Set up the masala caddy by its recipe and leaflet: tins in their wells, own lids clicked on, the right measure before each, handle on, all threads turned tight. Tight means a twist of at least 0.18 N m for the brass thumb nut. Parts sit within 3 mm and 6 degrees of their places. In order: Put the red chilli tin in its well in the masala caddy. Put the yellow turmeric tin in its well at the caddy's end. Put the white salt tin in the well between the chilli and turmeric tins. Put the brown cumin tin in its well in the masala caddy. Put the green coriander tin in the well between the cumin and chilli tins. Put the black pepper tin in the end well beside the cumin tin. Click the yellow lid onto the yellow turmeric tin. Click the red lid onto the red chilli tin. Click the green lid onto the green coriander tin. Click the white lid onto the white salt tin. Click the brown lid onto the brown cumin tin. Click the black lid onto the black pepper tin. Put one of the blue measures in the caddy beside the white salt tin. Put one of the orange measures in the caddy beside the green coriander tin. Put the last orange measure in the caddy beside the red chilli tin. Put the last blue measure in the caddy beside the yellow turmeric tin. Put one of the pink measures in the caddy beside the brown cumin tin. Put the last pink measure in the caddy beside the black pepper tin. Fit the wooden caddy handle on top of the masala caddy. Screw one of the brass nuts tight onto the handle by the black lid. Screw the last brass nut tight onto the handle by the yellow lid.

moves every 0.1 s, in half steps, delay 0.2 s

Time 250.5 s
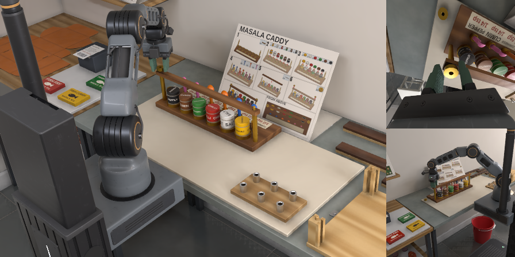C533 R450731710500600500600500508034e438655631

R500500500500394500500
R500500500501394498500
R500500500499394497500
R500500500498394499500
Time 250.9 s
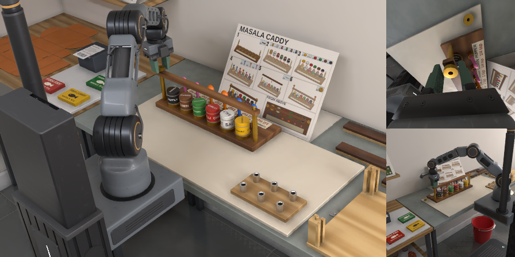C533 R450731710500600500570500572034e438654631

R500500500500392500500
R500500500500394500500
R500500500500394500500
R500500500500394500500
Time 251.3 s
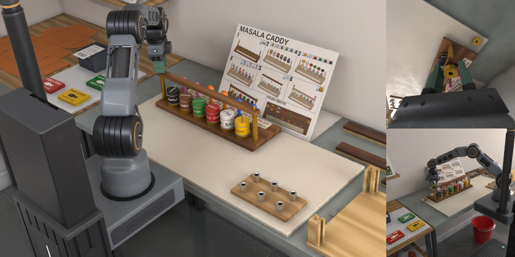C533 R450731710500600500485500599034e438655631

R500500500500394500500
R500500500501394498500
R500500500501402498500
R501498498500438500500
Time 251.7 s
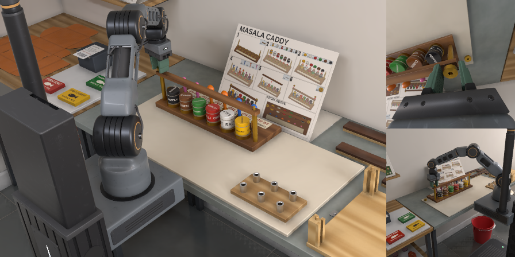C533 R450731710500600500424500564034e438655631

R501500498500480500500
hold
hold
R500498500500500500466
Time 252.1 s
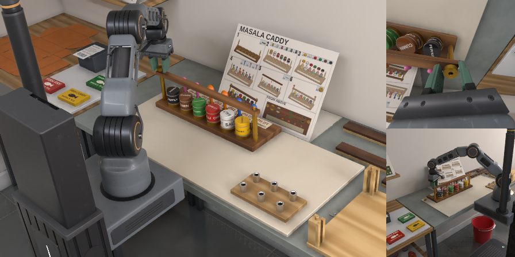C533 R450731710501600500409501541034e438654631

hold
hold
hold
hold
hold
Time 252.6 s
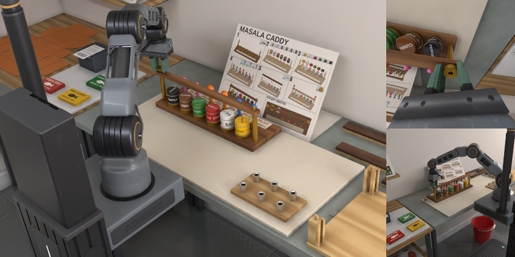C533 R450731710501600500409501541027e438654631

R500500500500508500500
R500500500500546500500
R500500500500586500500
R500500500499604502500
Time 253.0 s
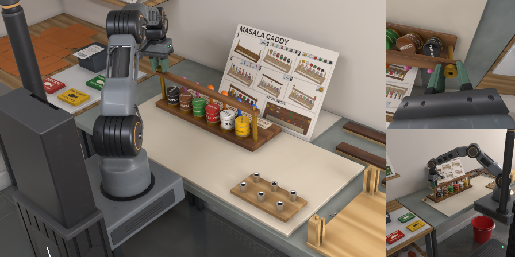C533 R450731710501600500412501547027e438654631

R500500500499608502500
R500500500502606501500
R500500500502606501500
R500500500502606501500
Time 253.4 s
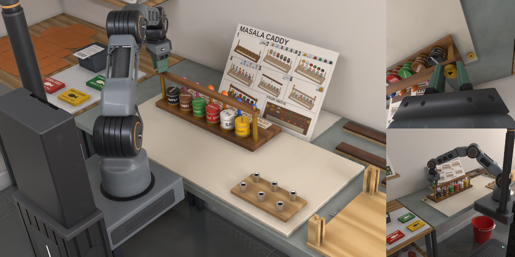C533 R450731710501600500472501596027e438655631

R500500500502608501500
R500500500502606501500
R500500500502608501500
R500500500502606501500
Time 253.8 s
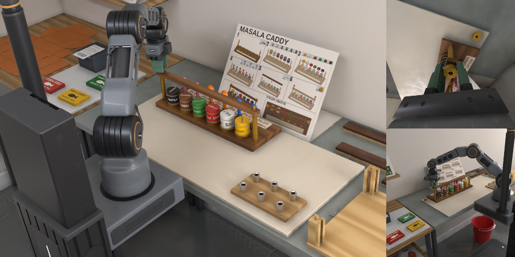C533 R450731710501600500551500586027e438655631

R500500500500606500500
R500500500500606500500
R500500500502608501500
R500500500502608501500
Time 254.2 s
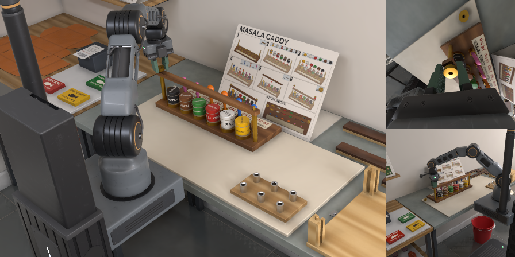C533 R450731710501600500599499511027e438655631

R500500500502606501500
R500500500502606501500
R500500500502606501500
R498500499502608501500
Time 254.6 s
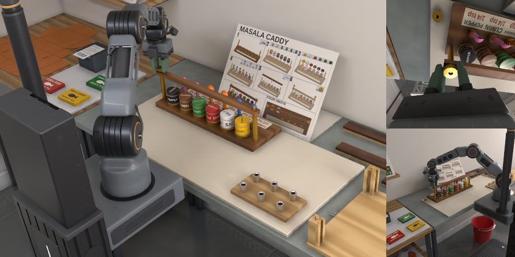C533 R451731710501600500576499435027e438655631

R498500499502608501500
R498500499502604501500
R500500500502606501500
R500500500502608501500
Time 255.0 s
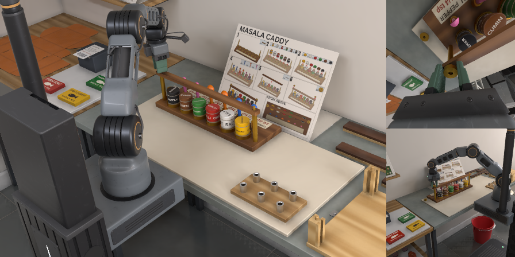C533 R451731710501600499514499401027e438655631

R500500500502608501500
R500500500502606501500
R500500500502608501500
R500500500502606501500
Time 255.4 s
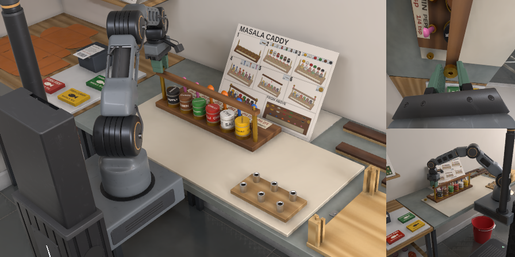C533 R451731710501600499429500430027e438655631

R499500502503600499500
R499500502501560498500
R500500500500520500500
hold
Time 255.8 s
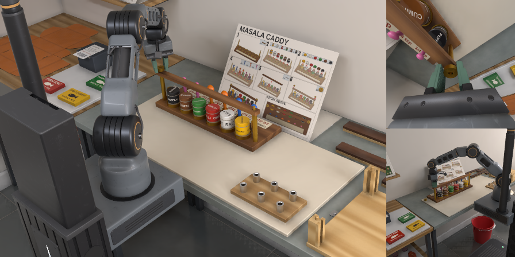C533 R450731710500600499401500489027e438655631

hold
R500500500500498500510
R500500500500498500507
hold
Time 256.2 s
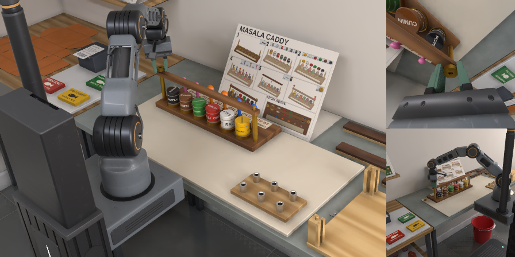C533 R450731710500600499400500490027e438655631

hold
hold
hold
R500500500500476500500
R500500500500432500500
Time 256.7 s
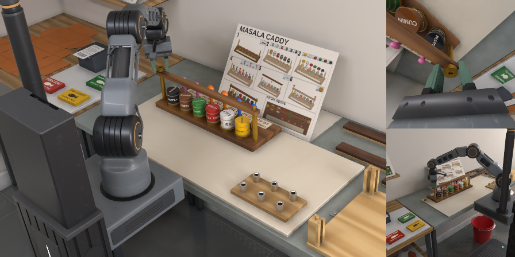C533 R450731710500600500400500490034e438655631

R500500500500404500500
R500500500500394500500
R500500500500394500500
R500500500500394500500
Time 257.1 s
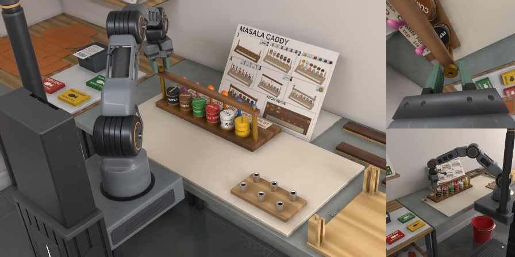C533 R450731710500600500420500440034e438655631

R500500500500392500500
R500500500500392500500
R500500500500394500500
R500500500501392498500
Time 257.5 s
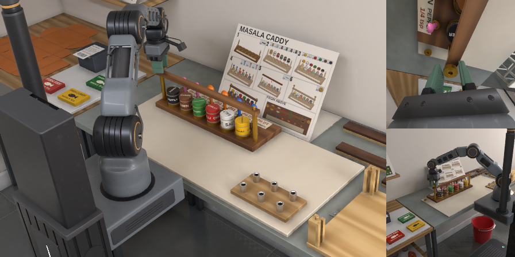C533 R450731710500600500489500401034e438655631

R500500500501394498500
R501500498500394500500
R501500498498394499500
R500500500498392499500
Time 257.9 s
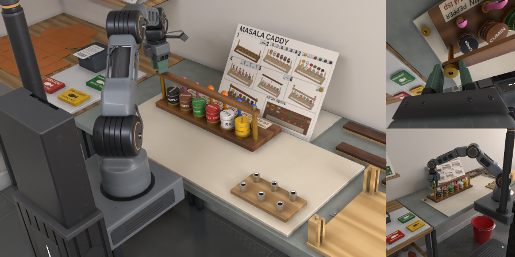C533 R450731710500600500573500431034e438655631

R499500502500392500500
R500500500500392500500
R501498498500394500500
R500498500500396500500
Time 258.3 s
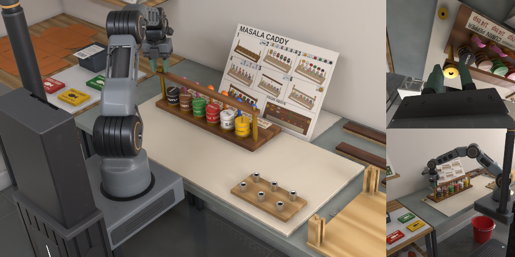C533 R450731710500600500600500508034e438655631

R500500500500394500500
R500502500499394497500
R500500500501394498500
R500500500500394500500
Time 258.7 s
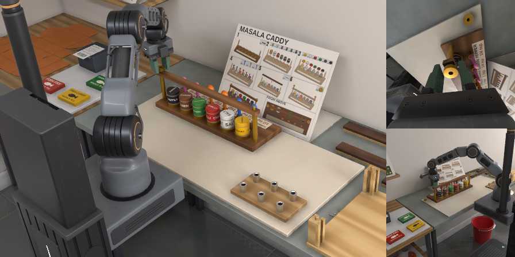C533 R450731710500600500570500572034e438655631

R503500499500394500500
R500500500500392500500
R500500500501394498500
R500500500501396498500
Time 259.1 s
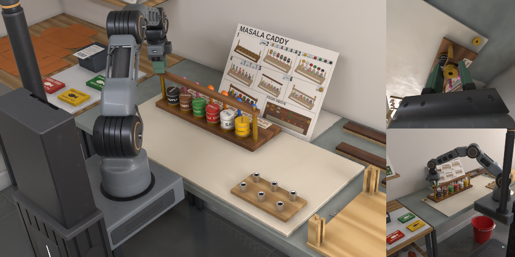C533 R450731710500600500484500599034e438655631

R500498500498394499500
R500500500498394499500
R500500500500418500500
R501500498500462500500
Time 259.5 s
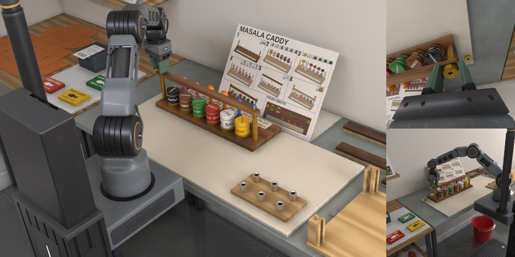C533 R450731710501600500423501564034e438655631

hold
R500500500
hold
R500500500500500500466
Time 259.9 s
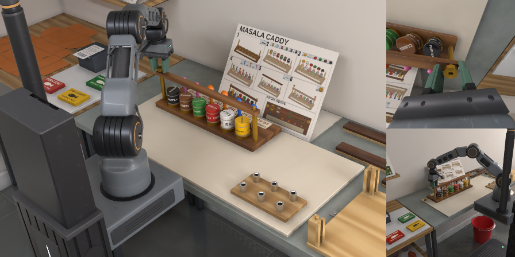C533 R450731710501600500409501542034e438655631

R500500500
hold
hold
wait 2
R500500500502524501500
